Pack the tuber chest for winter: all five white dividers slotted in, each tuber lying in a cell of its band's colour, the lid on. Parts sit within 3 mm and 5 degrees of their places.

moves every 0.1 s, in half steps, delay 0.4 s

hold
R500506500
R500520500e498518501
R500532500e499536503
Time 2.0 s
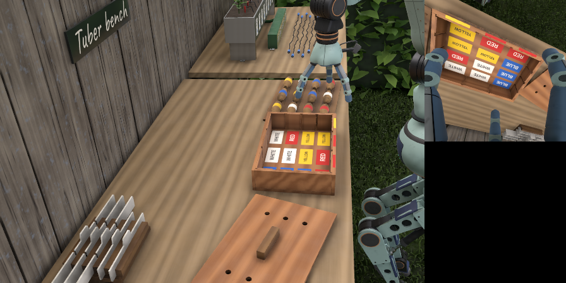C531 R567652563499600500466500406142t500418647i571541647m429541647e640573610

R500536500e497542504
R500526500e499530503
R500514500
hold
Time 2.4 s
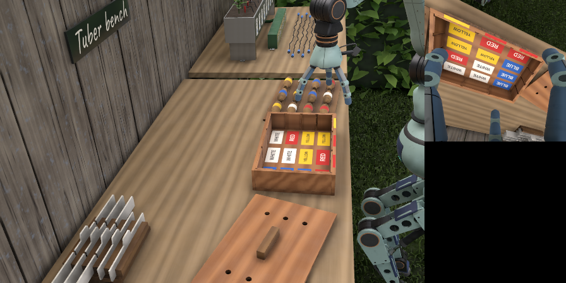C531 R567656563500600500466500406142t500418647i571541647m429541647e640574610

hold
hold
hold
hold
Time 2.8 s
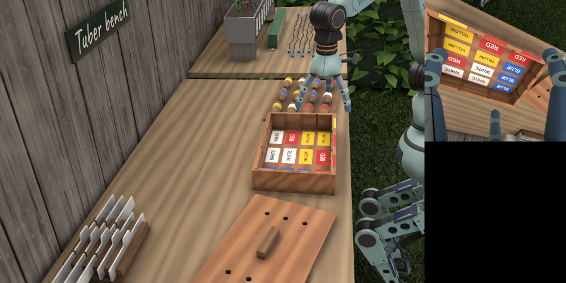C531 R568660563499600500466500406142t500418647i571541647m429541647e639581610

B500502500
B501504500
B501506500
B501509499
B502511499
B502513499
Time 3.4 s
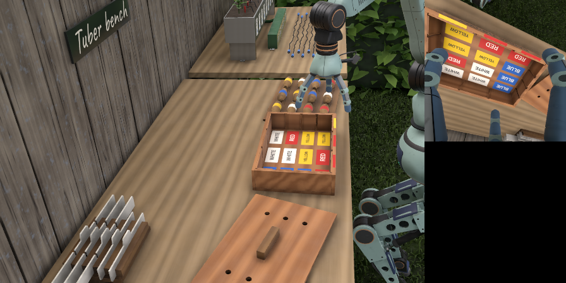C531 R567660563499600500466500406142t500418647i571541647m429541647e639581610

B502515499
B503517499
B503519499
B503521499
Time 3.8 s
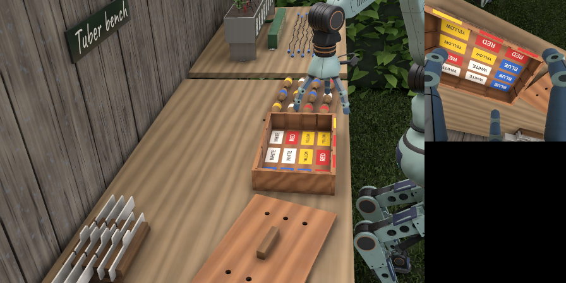C531 R565660558499600500466500406142t500418647i571541647m429541647e637581606

B503522499
B504524499
B504526499
B504528499
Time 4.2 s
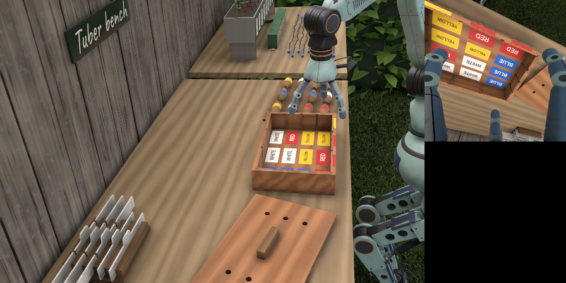C531 R560660552499600500466500406142t500418647i571541647m429541647e633581598

B505530498
B505531498
B505532498
B505533498
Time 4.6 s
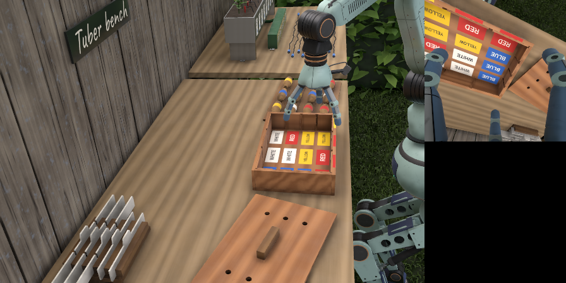C531 R555660542499600500465500406142t500418647i571541647m429541647e627581588

B506534498
B506535498
B506537498
B505538498
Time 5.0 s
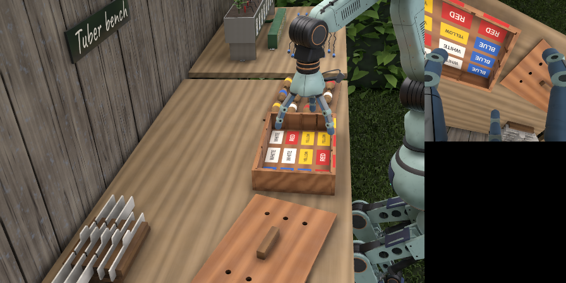C531 R548660531499600500465500406142t500418647i571541647m429541647e622581579

B505538498
B506539498
B507539498
B506539498
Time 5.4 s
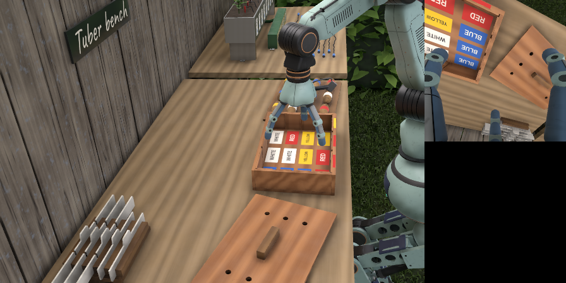C531 R540660518499600500464500407142t500418647i571541647m429541647e614581566

B506539498
B506540498
B506540498
B506539498
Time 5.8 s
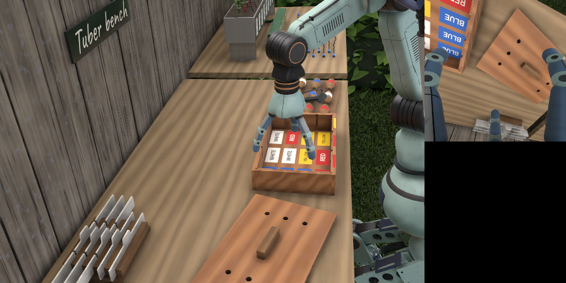C531 R531661503500600500464500407142t500418647i571541647m429541647e605581551

B507540498
B506539498
B506538498
B506537498
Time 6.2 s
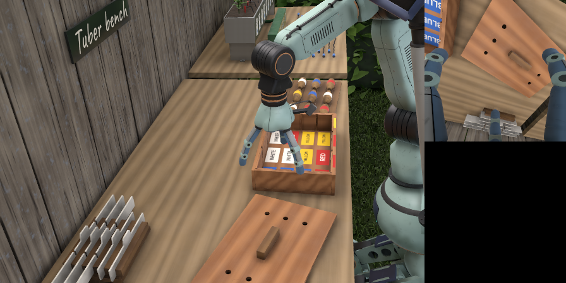C531 R521661489500600500463500407142t500418647i571541647m429541647e596581536

B506537498
B506536498
B505535498
B505534498
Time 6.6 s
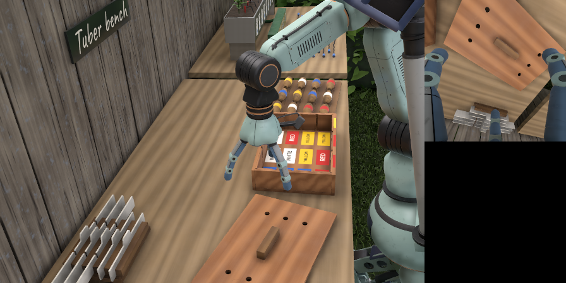C531 R512660474499600500462500407142t500418647i571541647m429541647e587581521

B505533498
B505532498
B505530498
B505529499
